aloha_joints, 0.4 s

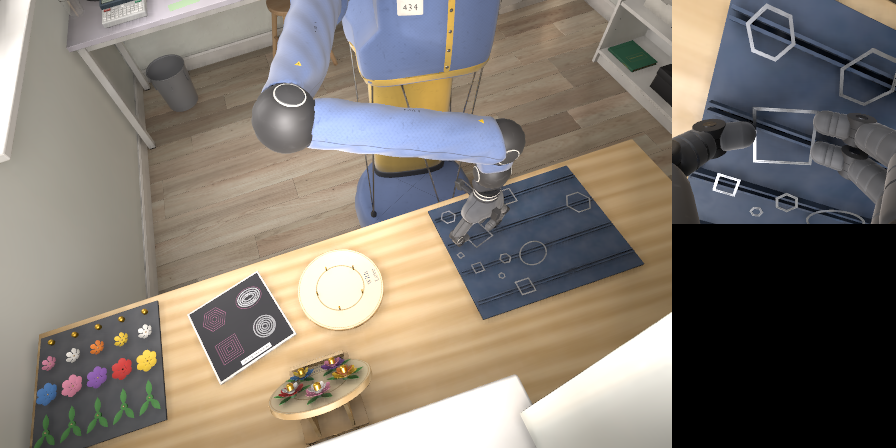R joints 97 15 -111 112 -70 -1 65, 617 54 810, -1 0 -100, -52 86 0, 49, tips 0 -36 160, 15 35 162, -15 36 162. Torso joints 660. Base. Camera 1193 -225 1848, -53 -7 -84, 7 99 -13
[1.689, 0.260, -1.932, 1.953, -1.225, -0.010, 1.128, 0.32, 0.000, -0.036, 0.160, 0.015, 0.035, 0.162, -0.015, 0.036, 0.162, 0.660, 0.000, 0.000, 0.000]

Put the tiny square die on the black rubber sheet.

[1.696, 0.234, -1.922, 1.947, -1.231, 0.001, 1.227, 0.22, 0.000, -0.034, 0.160, 0.015, 0.033, 0.162, -0.015, 0.033, 0.161, 0.661, 0.000, 0.000, 0.000]
